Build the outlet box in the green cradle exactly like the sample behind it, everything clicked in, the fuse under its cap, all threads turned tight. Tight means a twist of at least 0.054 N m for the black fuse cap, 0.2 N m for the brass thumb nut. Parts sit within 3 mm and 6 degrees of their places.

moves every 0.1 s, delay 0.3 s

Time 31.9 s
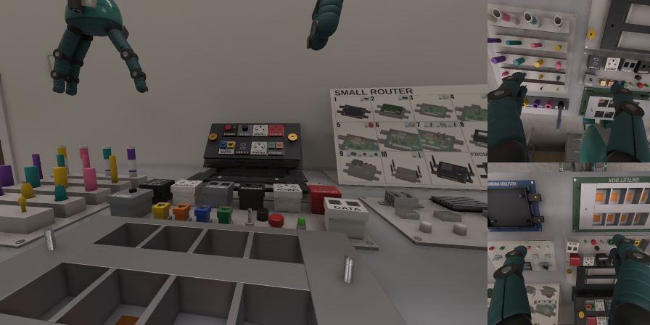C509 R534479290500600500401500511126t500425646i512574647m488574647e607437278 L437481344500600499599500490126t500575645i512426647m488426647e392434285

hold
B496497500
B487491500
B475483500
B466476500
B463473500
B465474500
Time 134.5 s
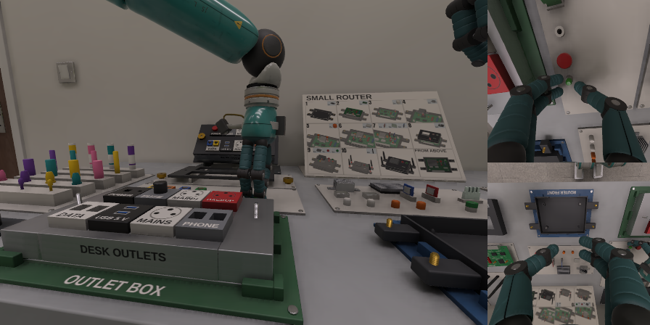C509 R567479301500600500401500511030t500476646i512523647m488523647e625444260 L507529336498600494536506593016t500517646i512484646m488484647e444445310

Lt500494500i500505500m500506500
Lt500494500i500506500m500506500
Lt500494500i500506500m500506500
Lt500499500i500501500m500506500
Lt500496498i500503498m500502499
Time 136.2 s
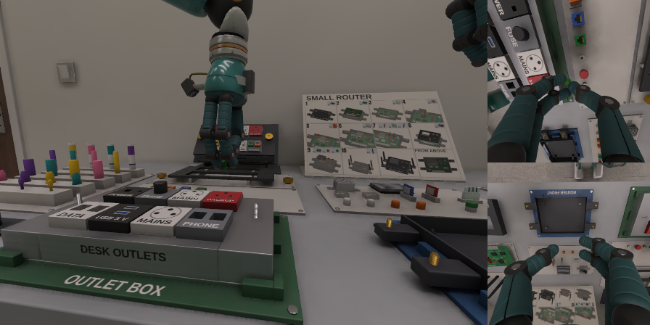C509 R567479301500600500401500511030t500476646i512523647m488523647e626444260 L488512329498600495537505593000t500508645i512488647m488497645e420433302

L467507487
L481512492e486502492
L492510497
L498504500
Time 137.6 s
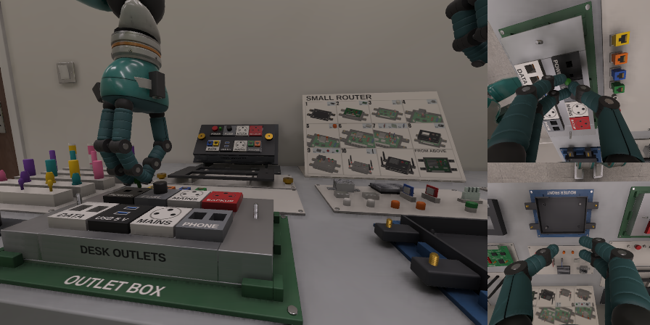C509 R567479301500600500401500511030t500476646i512523647m488523647e625444260 L464517320504599483540513591000t500508645i512488647m488497645e399439293

L500501500500500500500t500501500i500499500m500499500
Lt500502500i500498500m500498500
L500501500t500504500i500497500m500496500
Lt500505500i500496499m500495500
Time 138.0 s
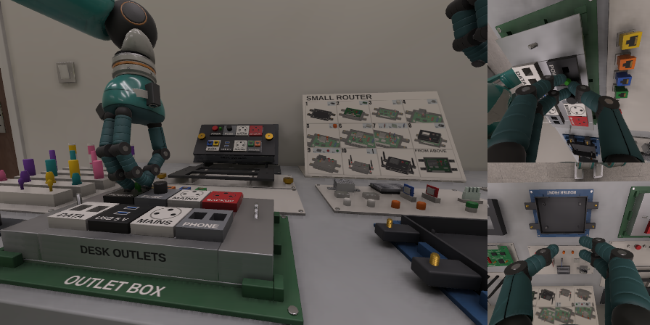C509 R567479301500600500401500511030t500476646i512523647m488523647e625444260 L463518321510596476541518589000t500508645i512488648m488497645e398441294

L500501500t500509500i500496499m500492501
Lt500509501i500499499m500493501
Lt500509501i500501499m500494501
Lt500508502i500502500
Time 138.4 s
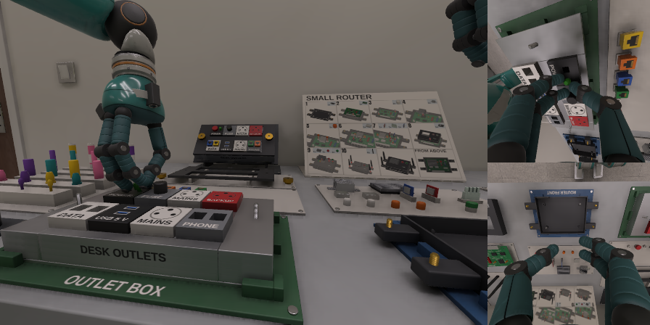C509 R567479301500600500401500511030t500476646i512523647m488523647e625444260 L463519321511596475541518589003t500509645i512485648m488494645e398441294

L500500500t500508502
L500494500501500500500
L500489499502500501500t500506502
L499491497505500502500t500499501
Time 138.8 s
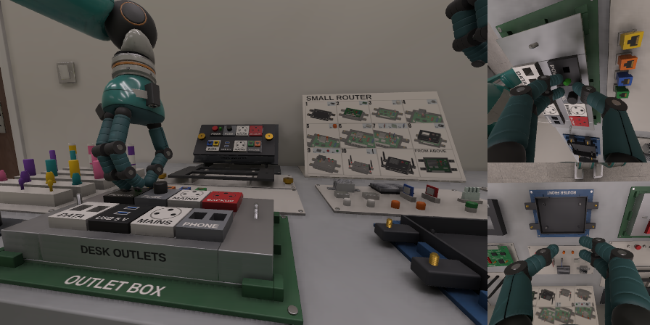C509 R567479301500600500401500511030t500476646i512523647m488523647e626444260 L463518321510596475541518589013t500515644i512484647m488486646e398441294

L498496495507500503500t500496500
L498499494507500504500
L498500494508500504500t500497500
L498500495508500503500t500498500
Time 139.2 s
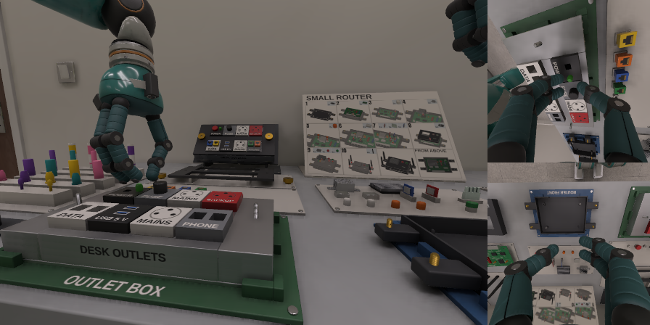C509 R567479301500600500401500511030t500476646i512523647m488523647e625444260 L463515320508598481541514590018t500520646i512485647m488486646e397439292

L497500495508500503500
L498502495507500503500
L499506496505500502500
L500510498e502499501
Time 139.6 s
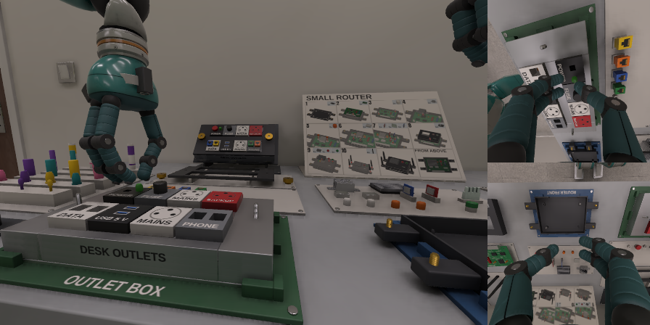C509 R567479301500600500401500511030t500476646i512523647m488523647e625444260 L462515318504600491540507591014t500517646i512485647m488486646e396437290

L499512499
L498511498499500501500t500501500
hold
hold
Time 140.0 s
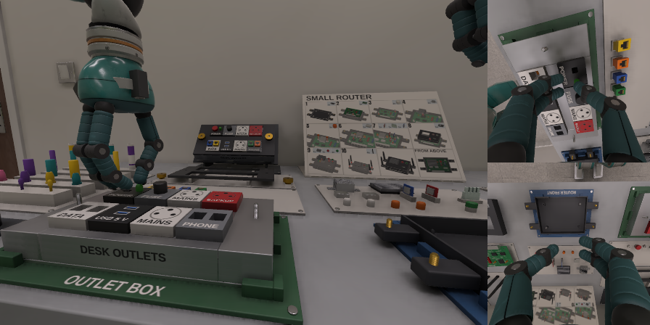C509 R567479301500600500401500511030t500476646i512523647m488523647e625444260 L461517317501600500540500592013t500516646i512485647m488486646e395436289

hold
L498503498t500502502
L499496498t500508502i500495500m500494500
L502488501498499501500t500508502
L509483505499497500500
